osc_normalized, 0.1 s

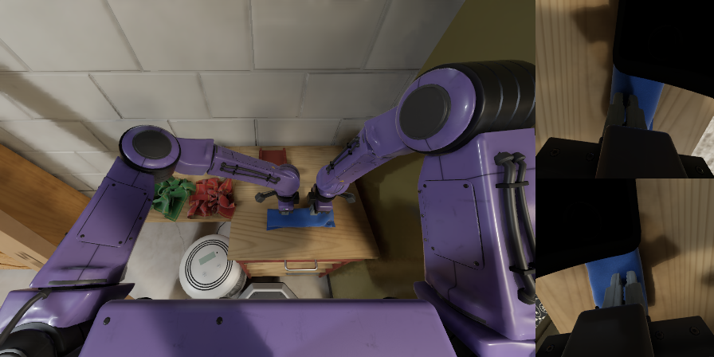R 427 -180 892, 0 6 -100, 100 0 0, 8. L 427 -67 894, 0 -6 -100, -100 1 0, 8. Base. Head 0 54. Camera 124 0 1530, 58 0 -81, 0 -100 0

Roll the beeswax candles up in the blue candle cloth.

[0.001, 0.003, -0.010, 0.000, 0.000, 0.000, 0.81, 0.001, 0.000, -0.009, 0.001, 0.005, 0.000, 0.81, 0.000, 0.000, 0.000, 0.000, 0.000]
